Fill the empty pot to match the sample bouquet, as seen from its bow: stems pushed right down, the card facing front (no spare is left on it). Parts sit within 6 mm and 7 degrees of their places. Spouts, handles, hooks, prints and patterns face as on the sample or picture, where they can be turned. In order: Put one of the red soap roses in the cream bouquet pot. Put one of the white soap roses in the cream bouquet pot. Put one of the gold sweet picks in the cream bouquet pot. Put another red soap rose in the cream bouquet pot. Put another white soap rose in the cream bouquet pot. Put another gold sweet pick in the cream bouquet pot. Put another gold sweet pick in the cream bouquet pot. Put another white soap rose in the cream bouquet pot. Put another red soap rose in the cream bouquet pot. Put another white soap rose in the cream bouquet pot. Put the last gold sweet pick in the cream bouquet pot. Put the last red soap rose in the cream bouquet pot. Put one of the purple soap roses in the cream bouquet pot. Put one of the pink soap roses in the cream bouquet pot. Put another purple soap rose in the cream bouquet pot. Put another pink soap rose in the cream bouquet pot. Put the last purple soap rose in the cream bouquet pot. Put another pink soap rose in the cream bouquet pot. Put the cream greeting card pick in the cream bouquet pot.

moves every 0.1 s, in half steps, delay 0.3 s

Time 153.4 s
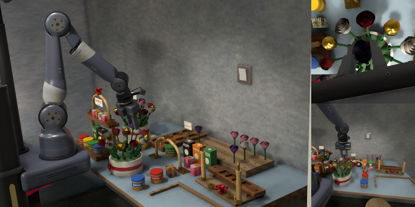C514 R468634678516595525568508427028e405514652

R497512497
R499508497
R499506497
hold
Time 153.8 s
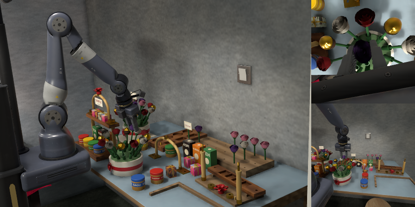C514 R467637678516595525568508427028e407515652

hold
R499504497497500501512
hold
R499502497
R499498497
R499496497
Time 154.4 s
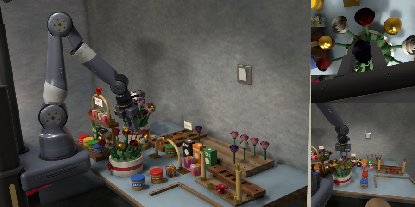C514 R467637678515596525568508427032e407515652

R499494497
R497484497
R498470493
R504450489501500498500
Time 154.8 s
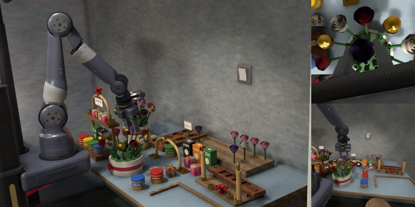C514 R467637677516596524568507427040e407515652

R520440487501502496505
R553464497501504496500
R587496509502504494500
R603518517502504494500
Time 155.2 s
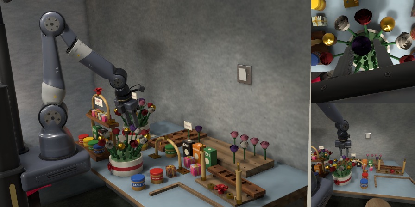C514 R468627675517595525568507427042e398513650

R605520518505506493500
R601520516506508491500
R601520516504508491500
R603518517504508489500
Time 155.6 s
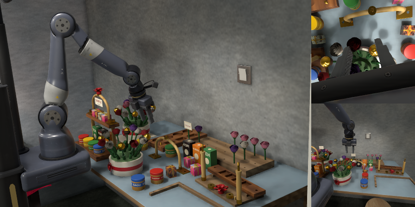C514 R489628678522594526566506425045e415517653

R600518518504508489500
R601518516504508489500
R601520516504508489500
R603520517504508489500
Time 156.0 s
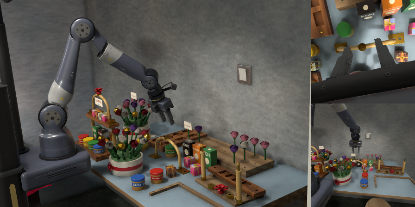C514 R509632681529592527562504422045e428522655

R600518518504508489500
R600518518504508489500
R598516518504508489500
R601518516506508491500
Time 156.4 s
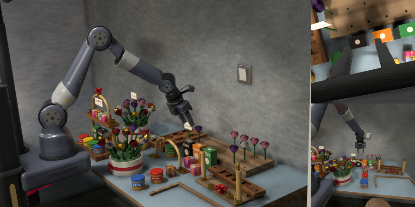C514 R532636685537589528557502418045e443531658

R601518516506508491500
R600520518504506491500
R594522518504506491500
R581528517503506493500
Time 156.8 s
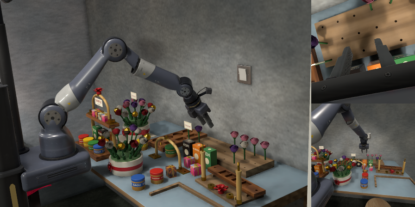C514 R554641689544585529553501415045e456543660

R566532518503504493500
R543528515
R522518511501502496500
R509508506
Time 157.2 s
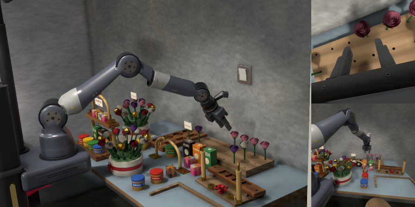C514 R574647693549582528549501413045e468561663

hold
hold
hold
hold
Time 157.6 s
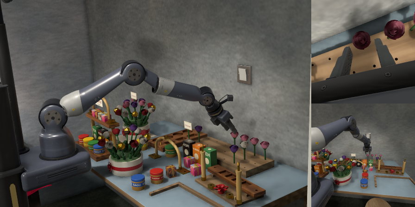C514 R579651695551581528548500412045e472569664

hold
R496496499
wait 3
R507512509496500500500
R518528516491500501500
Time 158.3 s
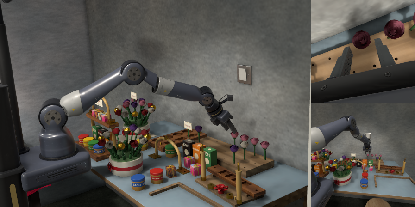C514 R579650695552581528548500412045e472569664

R519536516493500502500
R517530511
R512520507
R507512503
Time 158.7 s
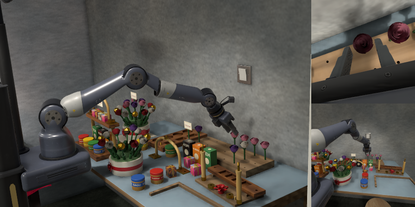C514 R581655697551582525548497412045e474574666

R502504501
hold
R498498499500500500480
hold
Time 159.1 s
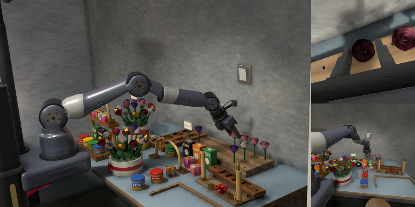C514 R584659698551583525548497412045e476582668

hold
hold
hold
hold
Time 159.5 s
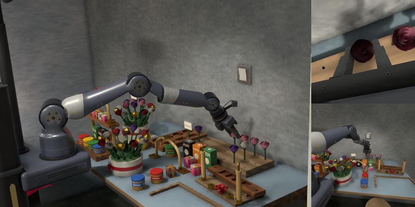C514 R584659698551583525548497412033e476583668

hold
R498482499500500500494
R498462499
R494436500500498500500
R484420496502494501500
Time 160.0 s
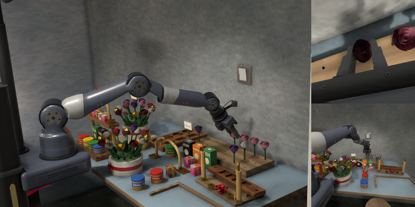C514 R584659698550583525548497412029e476582668

R460416486505490504500
R432430477508486507500
R412446472508482507500
R402462470510478508500
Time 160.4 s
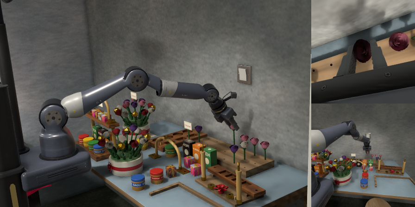C514 R583647698550582526550497413028e474574667

R398468470512476509500
R399470468512476509500
R399472468509476510500
R399472468509476510500
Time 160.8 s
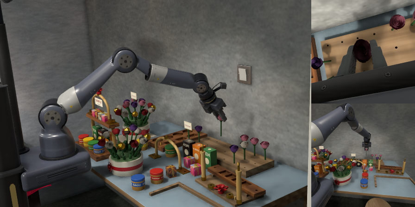C514 R563634692541583539562507422028e461549658

R397470468512478509500
R395470467512478509500
R395470467510478508500
R399470468508480507500
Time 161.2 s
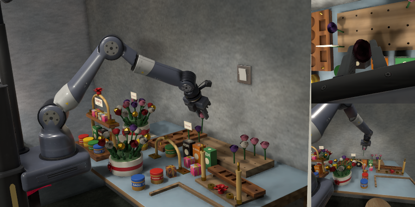C514 R541628685528581552574516435028e450536651

R399470468506486507500
R399470466504492506500
R399472466
R401474467
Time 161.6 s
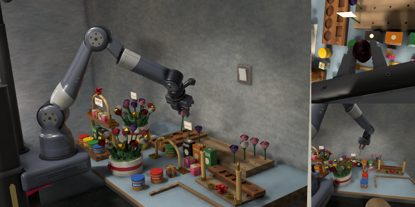C514 R521622680517578560581523446028e441529647

R399478466
R399486468
R399500473
R402518476499498502500
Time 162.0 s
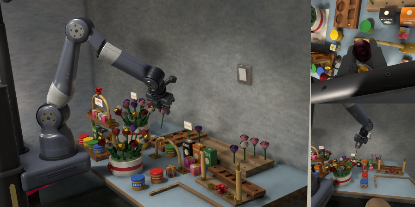C514 R500616673514577562582526449028e425520645

R420540485
R442554494
R466548499
R483530500
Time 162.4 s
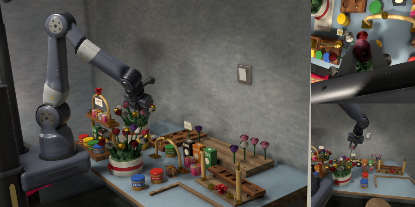C514 R475617666513577562582526450028e407515644

R494516500
hold
R500500500
hold
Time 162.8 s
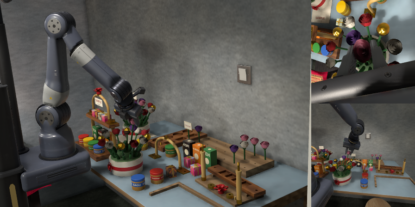C514 R469625666513577562582527450028e410515644

hold
hold
R500500500
R502500501
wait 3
R498502499
